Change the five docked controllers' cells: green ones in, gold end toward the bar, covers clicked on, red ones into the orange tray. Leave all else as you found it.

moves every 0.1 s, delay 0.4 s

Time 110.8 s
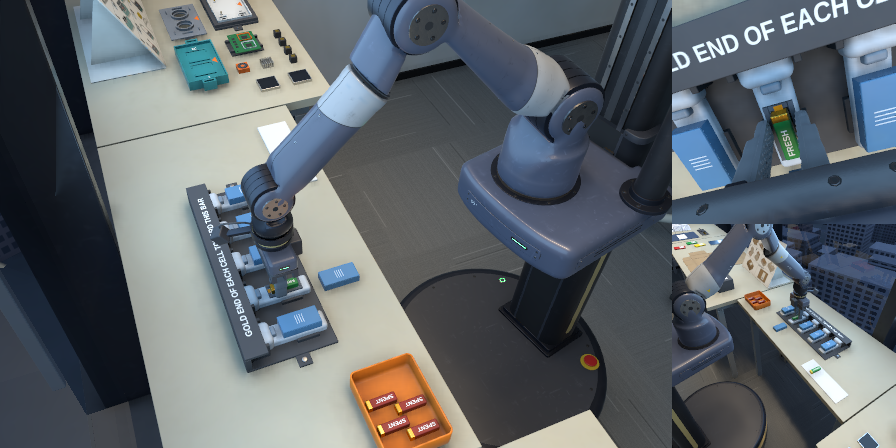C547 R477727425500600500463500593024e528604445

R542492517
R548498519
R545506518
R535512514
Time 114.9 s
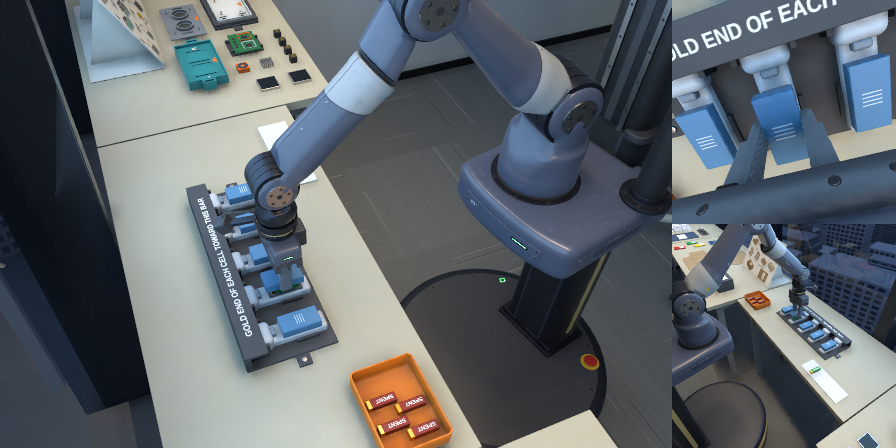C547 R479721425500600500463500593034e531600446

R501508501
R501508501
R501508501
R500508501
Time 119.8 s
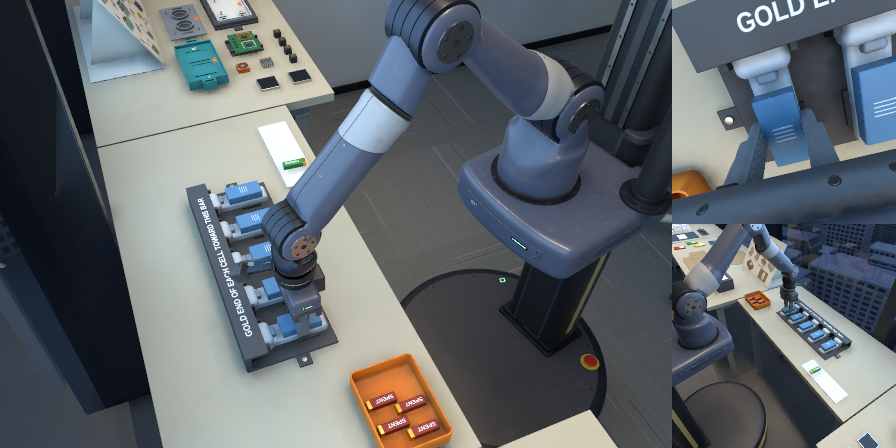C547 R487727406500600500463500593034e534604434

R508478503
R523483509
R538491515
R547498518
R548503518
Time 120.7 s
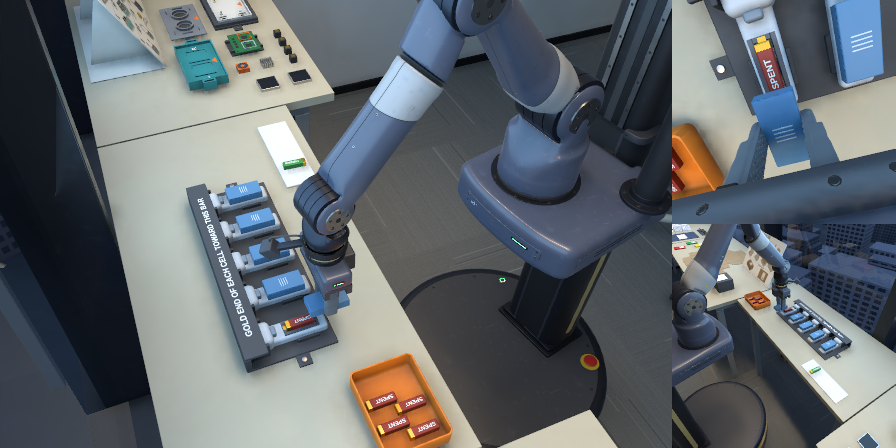C547 R502719411500600500463500593034e544592438

R501517501
R500509500
R500503500
hold
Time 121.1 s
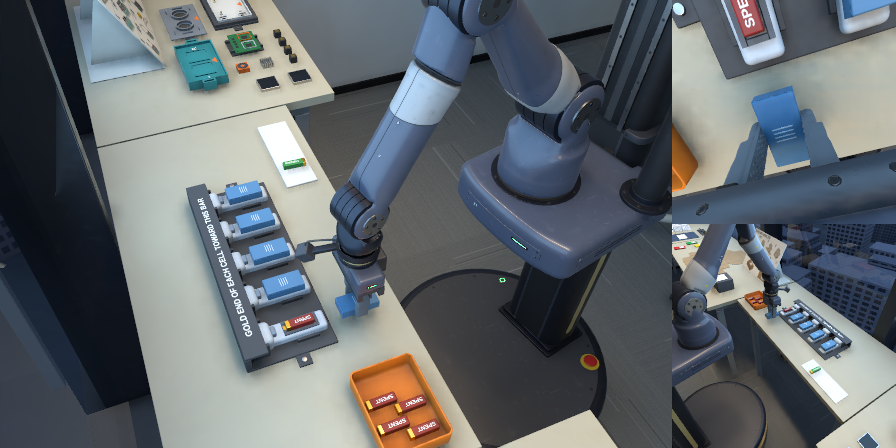C547 R512726416500600500463500593034e543594436

hold
R500499501500500500511
R500498501
R500492501
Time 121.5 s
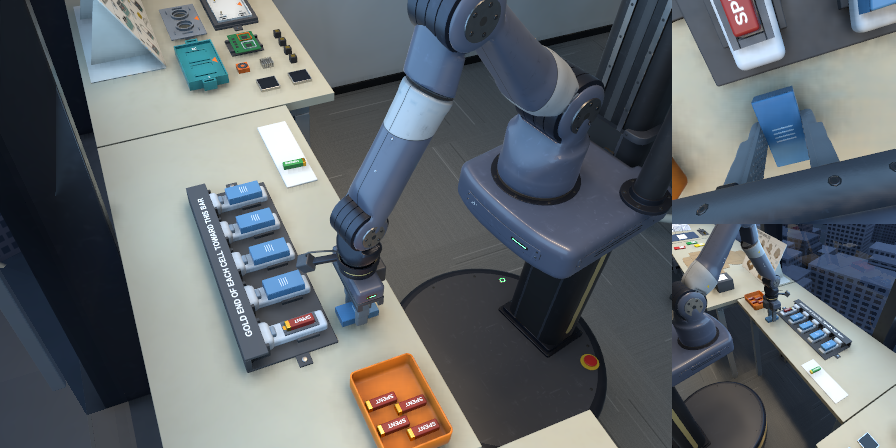C547 R512733415500600500463500593034e540597435

R500484500
R497476499
R491472497500500500482
R476478492
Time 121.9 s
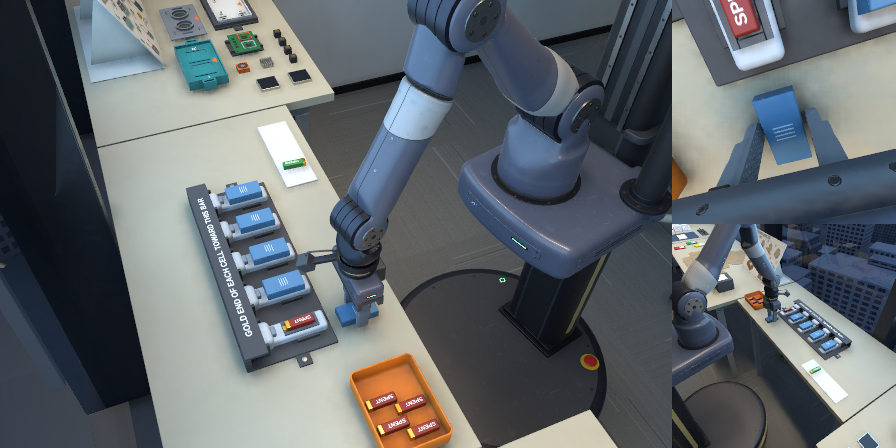C547 R512733416500600500463500593043e540597435

R462488486
R454497483
R456502484
R468507489
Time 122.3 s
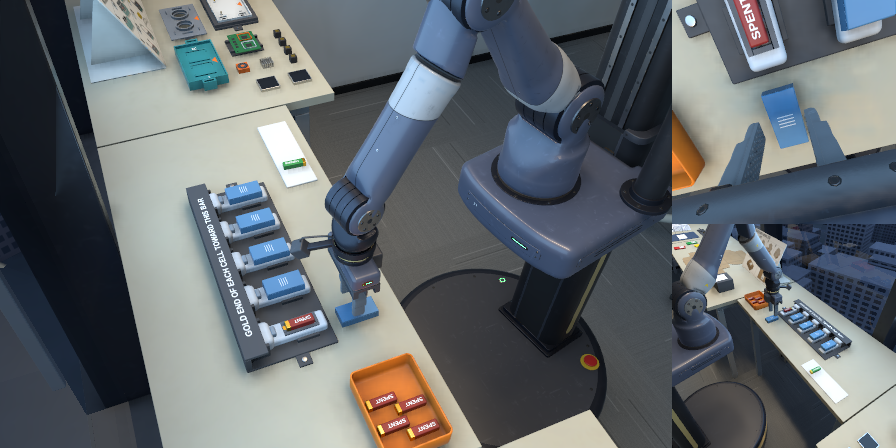C547 R509722414500600500463500593036e545592438

R482511494
R493511498
R498510500
R501507501
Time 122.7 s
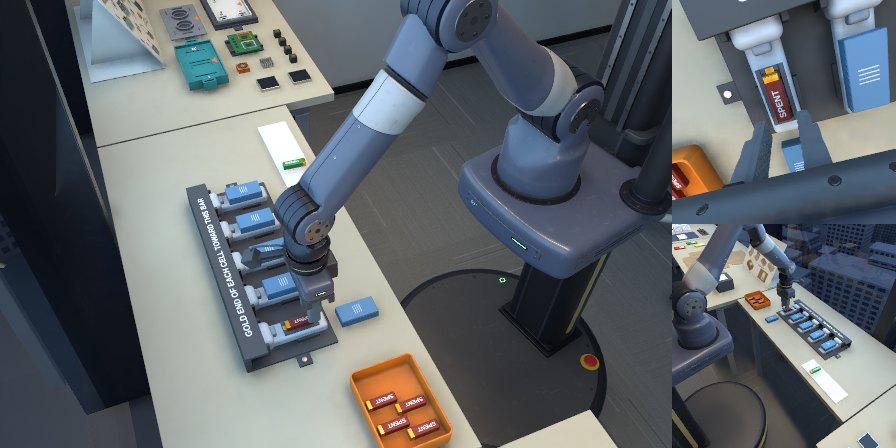C547 R491721407501600500463500593027e538598436

hold
hold
R500499500
R500500500500500501483
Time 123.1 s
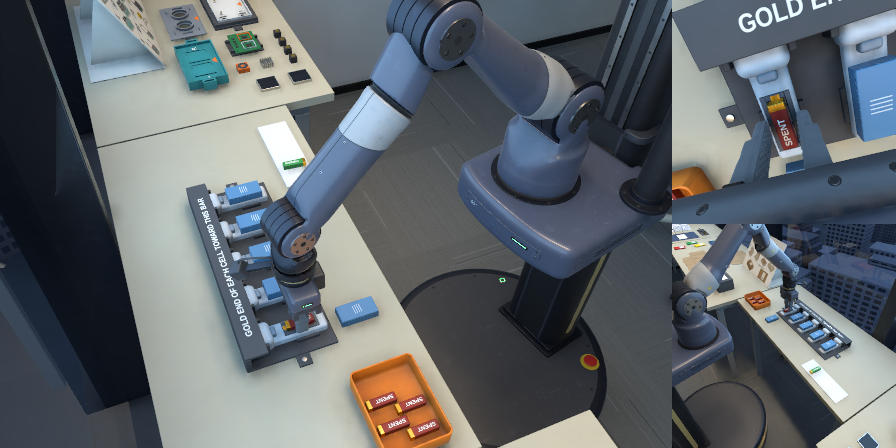C547 R487726406501600500463500593027e534604435

hold
hold
hold
hold
hold
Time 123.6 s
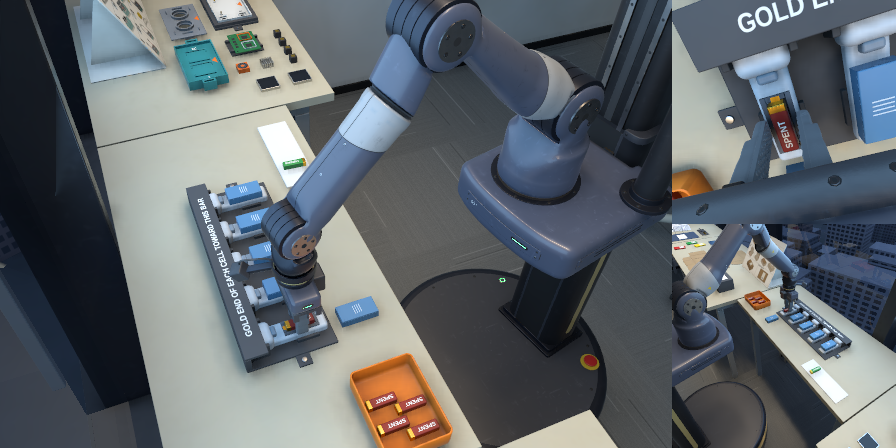C547 R487727406500600500463500593024e534604434

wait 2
R501491501
R504483499
R515481492
R529484483500501499500
R541489475
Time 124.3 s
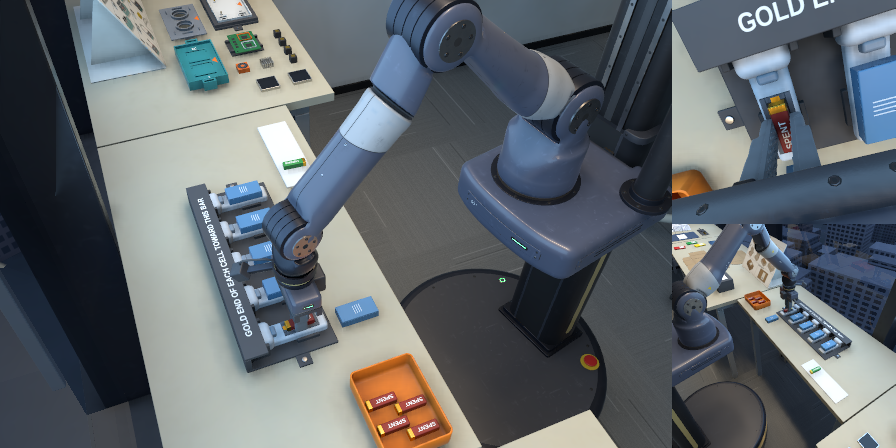C547 R488727406500600500463500593015e534604434

R549496471
R552499469
R551499469
R548500471
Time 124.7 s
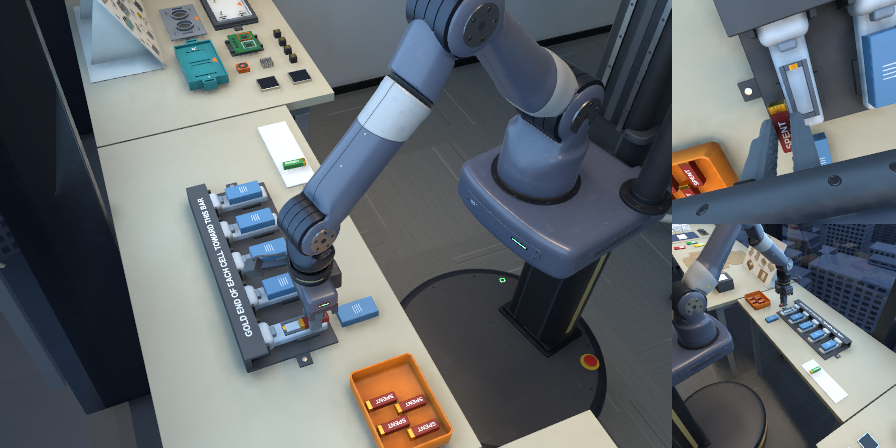C547 R496719401500600500464500593015e540598434

R542503475
R529506484
R515507492
R506505497500501500500
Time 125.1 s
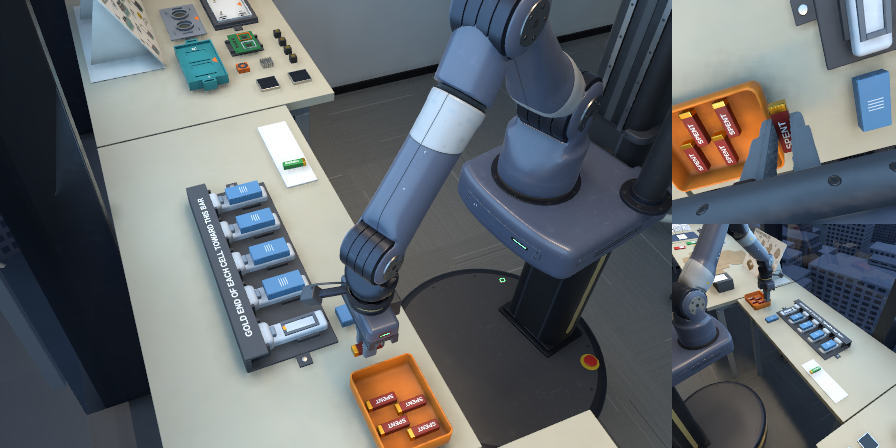C547 R516719389500600500464500593015e551594426

hold
hold
hold
hold
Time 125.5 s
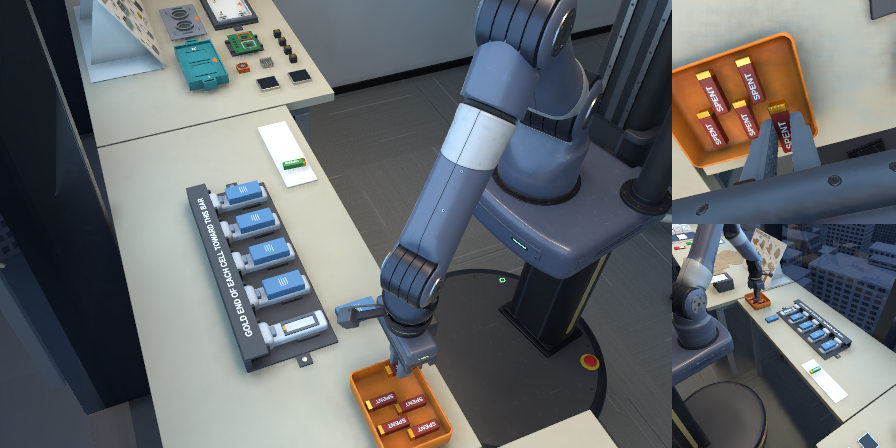C547 R529722381500600500464500593015e558594420

hold
hold
R499499501
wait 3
R500507501499499500500
R500514501
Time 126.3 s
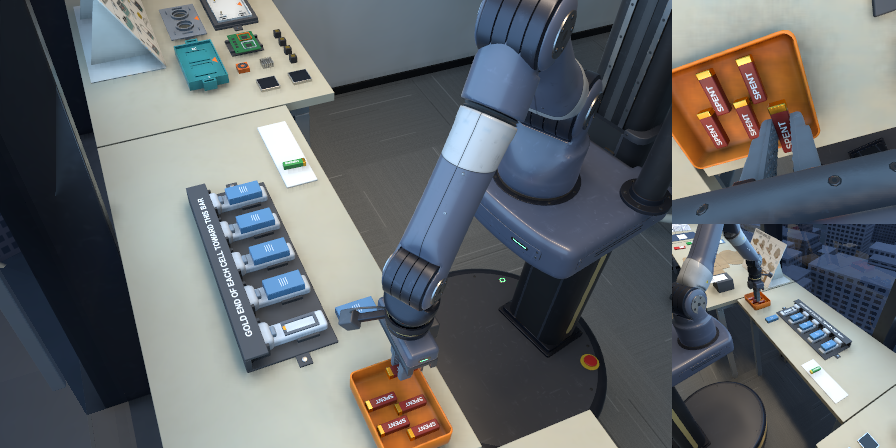C547 R529722381500600501464500593015e558595420

R500518501500499500500
R500518500
R500514500
R500508501
hold
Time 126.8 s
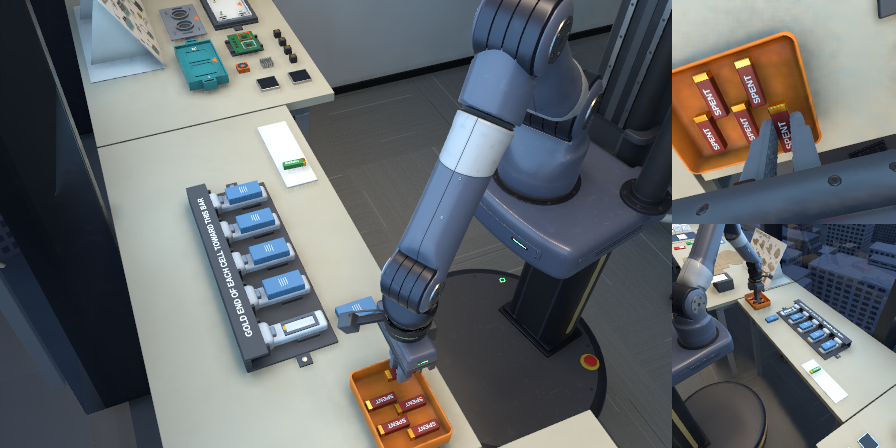C547 R529725381500600500463500593015e556597419

hold
hold
R501499501499500500510
R501500501499500500507
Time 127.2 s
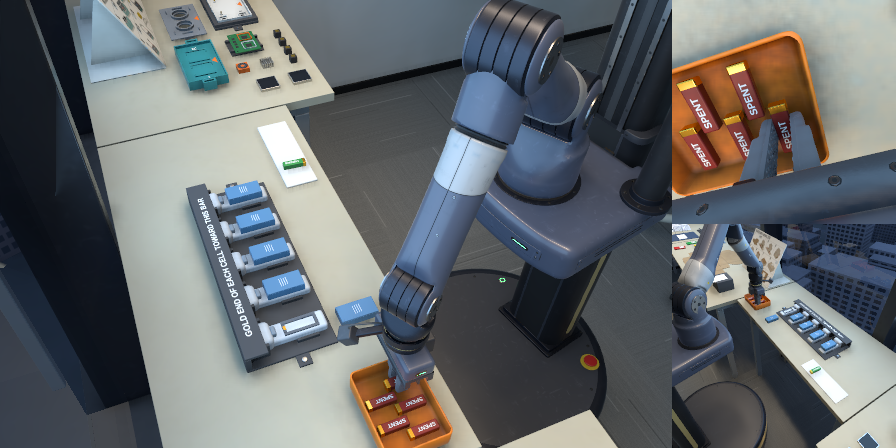C547 R529731380500600500463500593015e554601416

hold
R500499501
R500494501
R500485501
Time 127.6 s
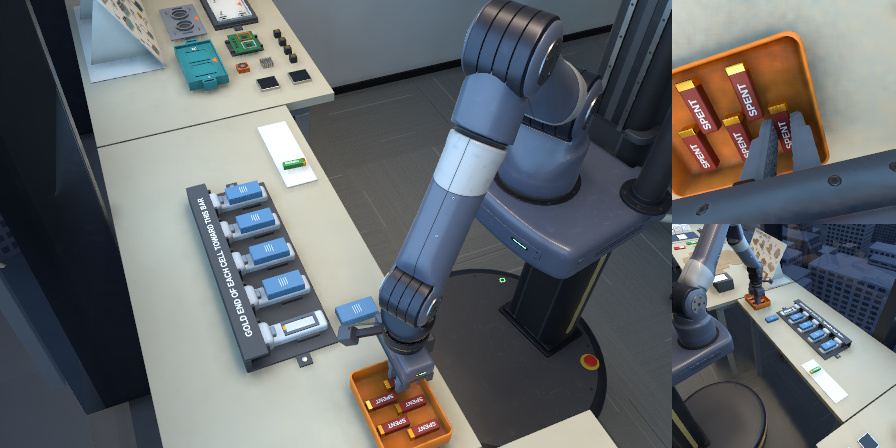C547 R529731380500600500463500593019e554601416

R498477505
R495474513500501500500
R491479528500506500505
R485488546500512500500
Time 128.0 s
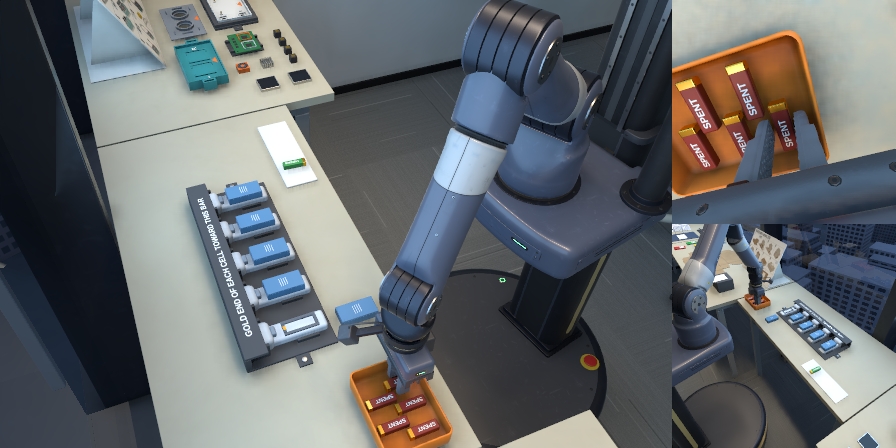C547 R529731381500600499463501593022e555600416

R480496558500520500500
R479499562501528500500
R479499561501536500500
R479500561500543500500
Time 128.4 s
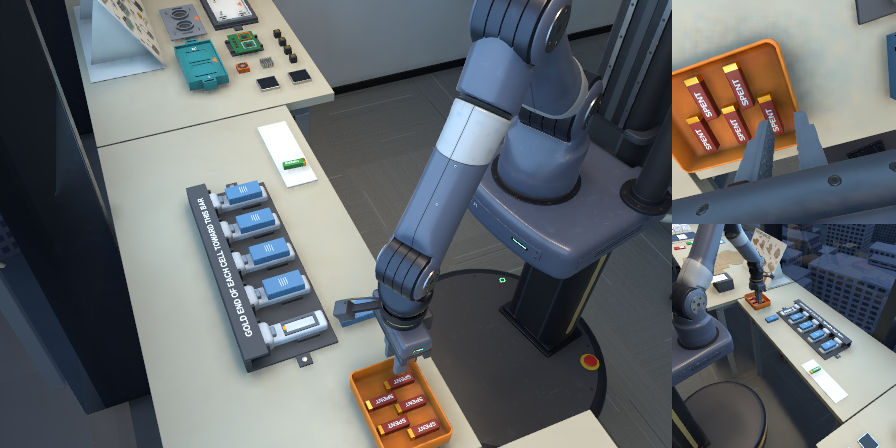C547 R527721386500600499466501594023e556593423

R479500561500548500500
R479500561501549500500
R478499561501549501500
R479499561501549501500
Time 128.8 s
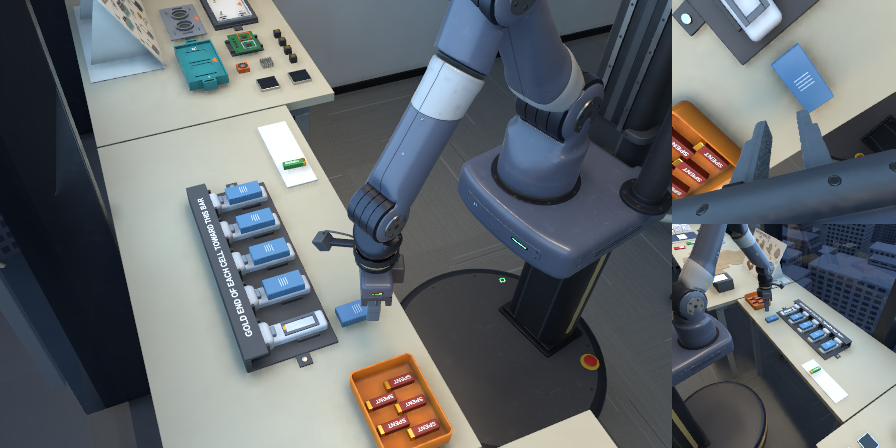C547 R517720412500600500506500600027e550588437

R479500561501550500500
R478500561501550500500
R478500561501549500500
R478500561501549500500
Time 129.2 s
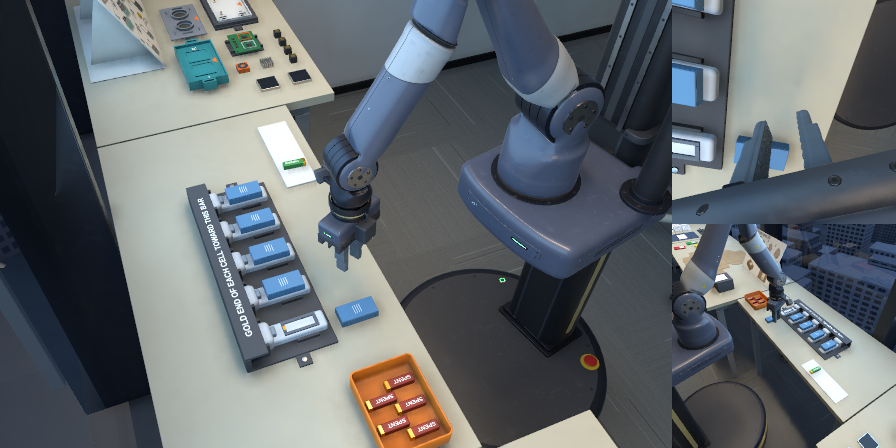C547 R508720438500600499571501571027e543587452

R479501561501550500500
R478500562501550500500
R478500560501547500500
R478500561501545500500
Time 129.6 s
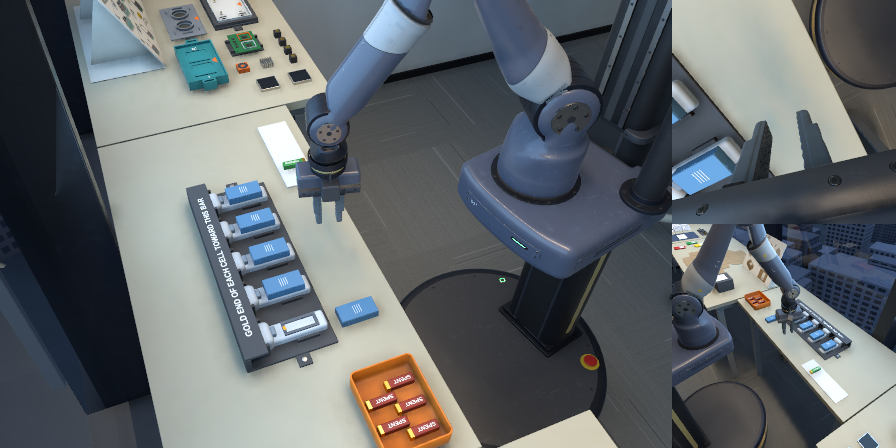C547 R498720464500600499600500504027e538588468

R480503557501540500500
R481507552501532500500
R486512538501523500500
R493515520501515500500
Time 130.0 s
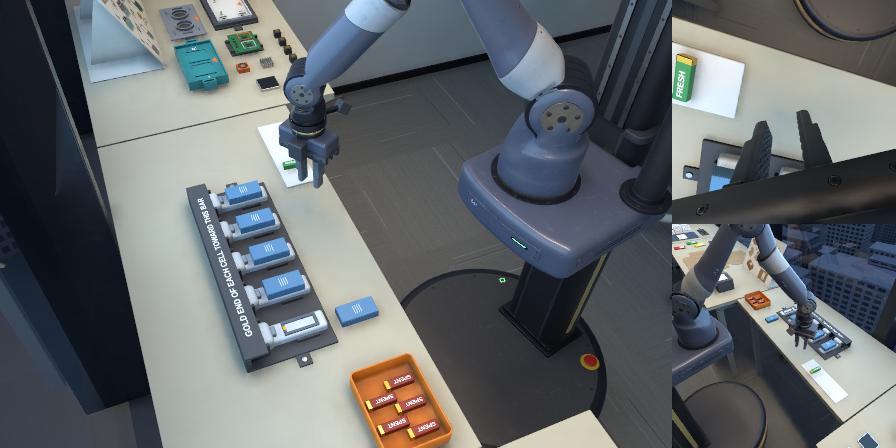C547 R490720487500600499582499443027e535592483

R498512506501508501500
R500506501
hold
hold
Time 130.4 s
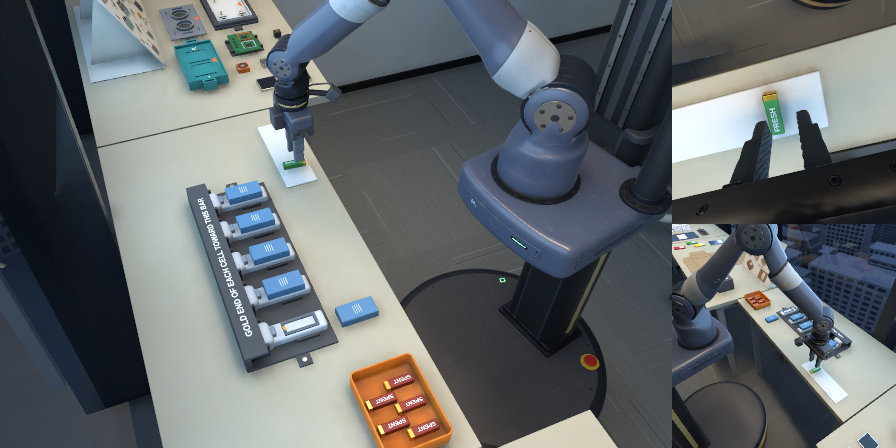C547 R481723512500600499537499407027e530600495

hold
hold
hold
R501499498
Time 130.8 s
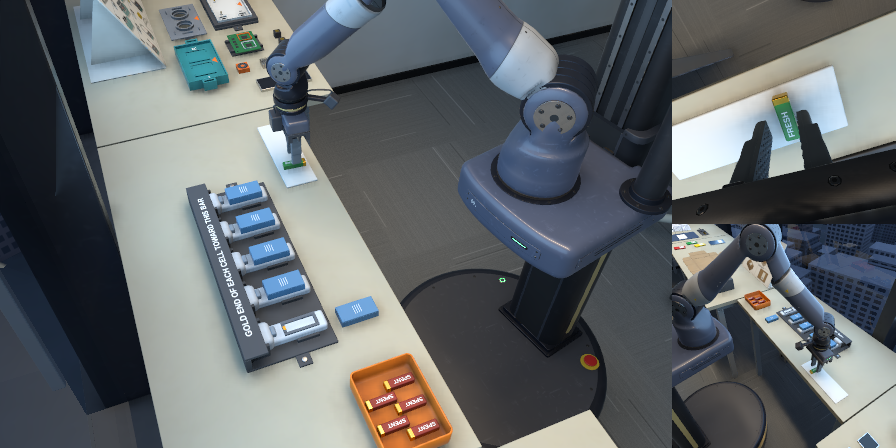C547 R480727514500600500530500405027e529602497

hold
R501500499
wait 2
R500503499
R500507499
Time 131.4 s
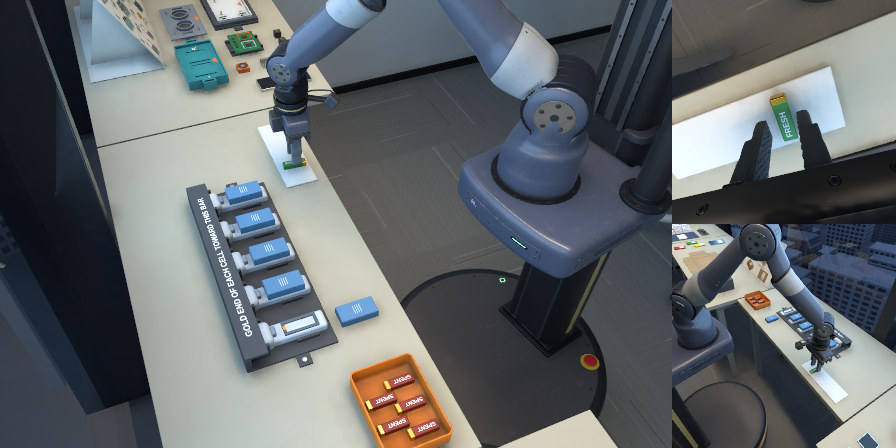C547 R480727514500600500531500405027e529602496

R500509499
R500508500
R500505500
R501503500500500500483
hold
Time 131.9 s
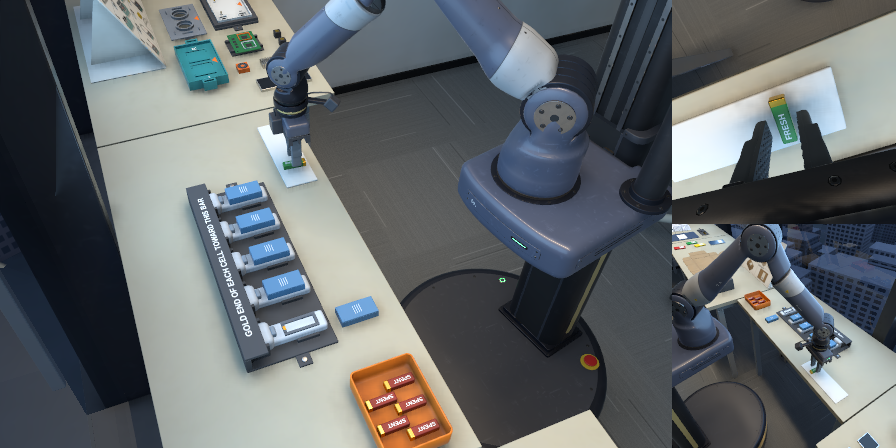C547 R480728513500600500531500405027e528603497

hold
hold
R501498500
R501490500
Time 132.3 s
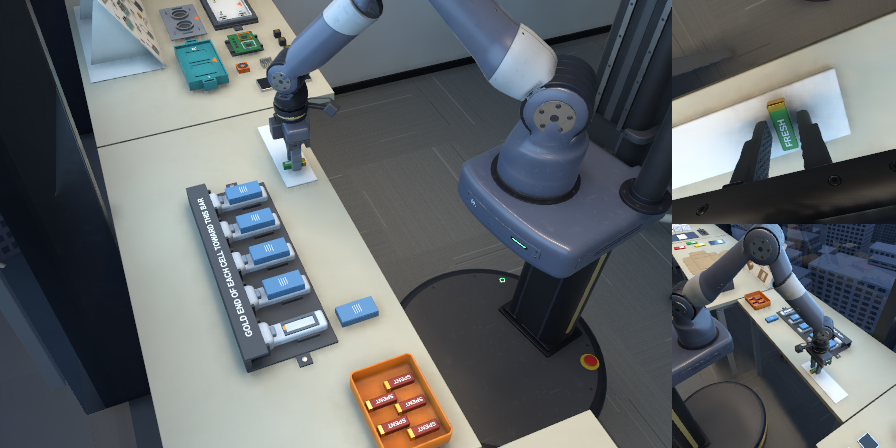C547 R480731513500600500531500405027e527605497

R500481498
R501473491500498500500
R502471482500496500500
R503480467500489500500
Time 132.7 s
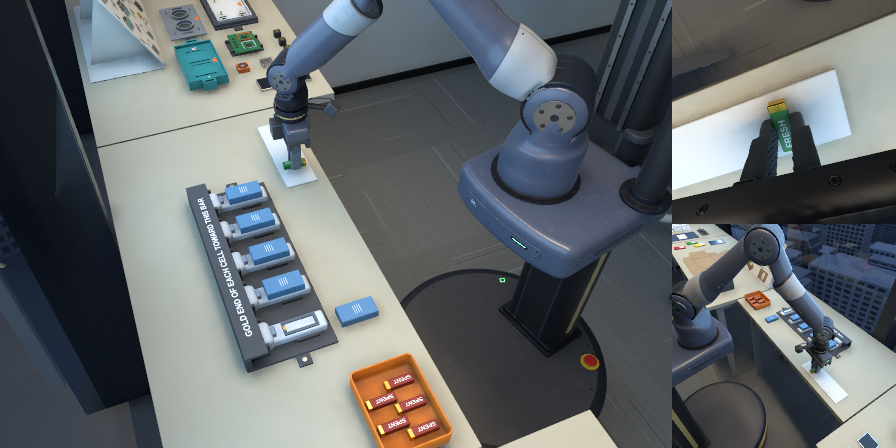C547 R480731513500600500531500405015e527605497

R503491454500480499500
R503497448500470499500
R504499448499461500500
R504499449499454500500
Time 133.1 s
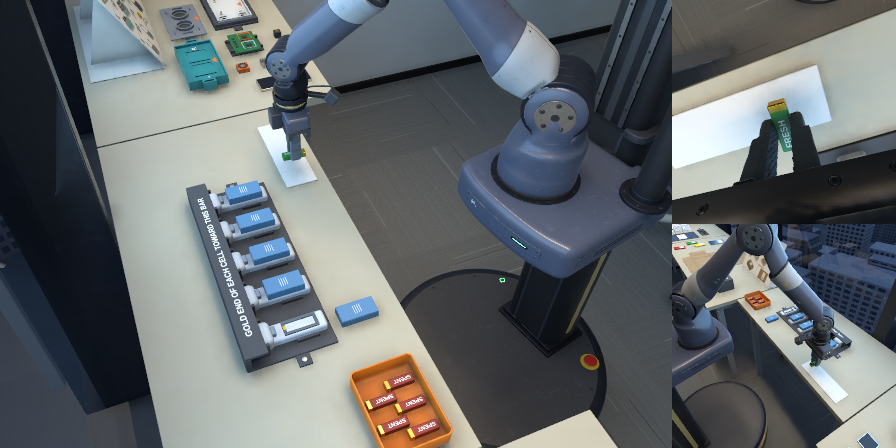C547 R480721510500600500533500406015e531598493

R504499448499449500500
R504500448499447500500
R503500448499446500500
R503499449499446500500
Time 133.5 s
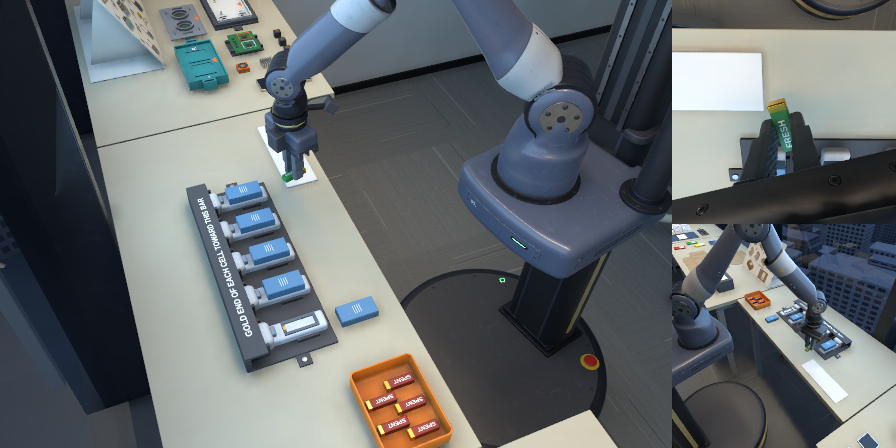C547 R482719489500600500569500428015e532594481

R504499449499446500500
R504499449499446500500
R504500448499446500500
R503500449499447500500
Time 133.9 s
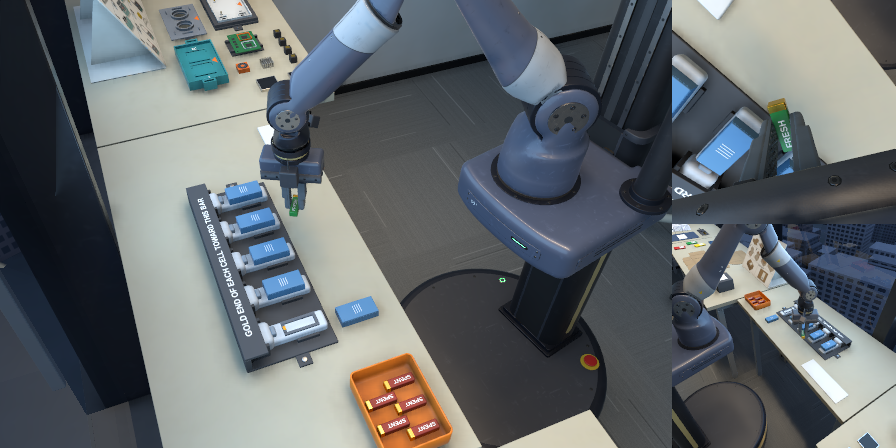C547 R483719466500600500600500498015e533593469

R503499449499447500500
R504499449499448500500
R504500449500451500500
R504501451500459500500
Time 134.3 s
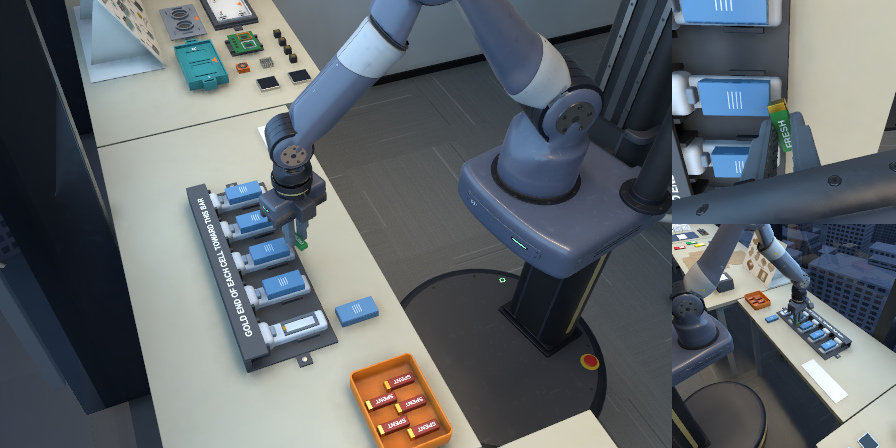C547 R485719446500600500577500564015e534594456

R503502455499467499500
R502505468499478500500
R502507482499487500500
R501505493500494500500
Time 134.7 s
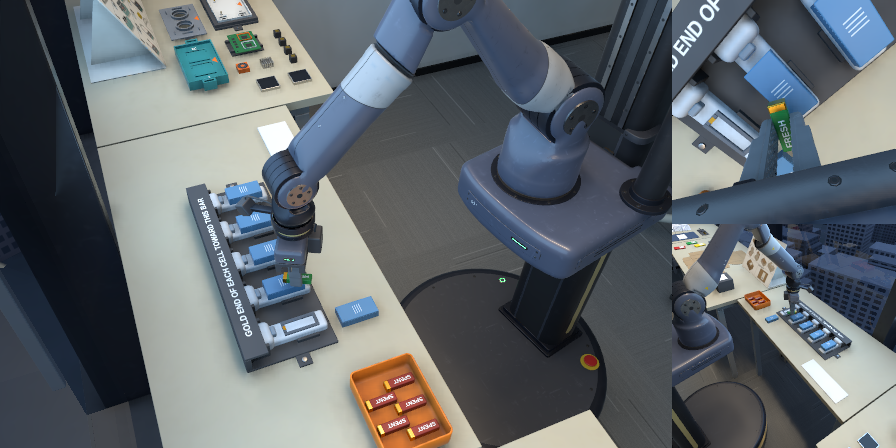C547 R487719421500600500500500600015e536596444

R500501499500498500500
hold
hold
hold
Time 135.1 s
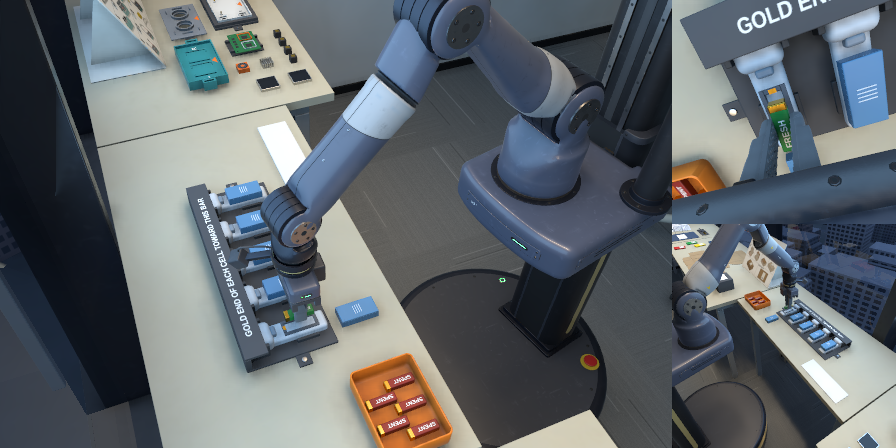C547 R488721406500600500465500593015e536601436

hold
R501499502
hold
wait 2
R501505502
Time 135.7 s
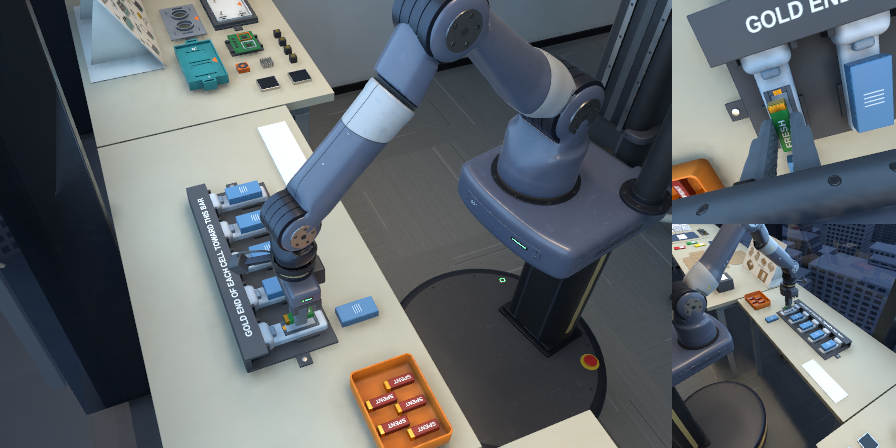C547 R488722406500600500463500593015e536601435

R501510502
R501509501
R501506501
R501505501
R501504501
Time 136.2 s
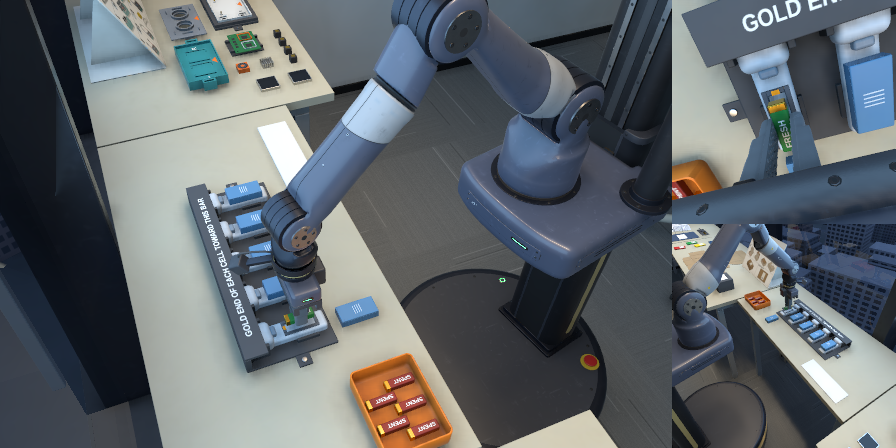C547 R488723406500600500463500593015e535601435

hold
hold
hold
R500500500500500500510
